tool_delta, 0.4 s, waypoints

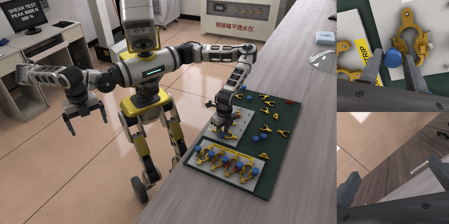R -341 584 669, 0 100 0, 87 0 49, 110. L 189 822 829, 0 100 0, 84 0 54, 35. Base. Camera 881, -5 63 78, 100 8 0

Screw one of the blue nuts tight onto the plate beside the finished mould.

R500500500 L500499500500500390500 B500500500
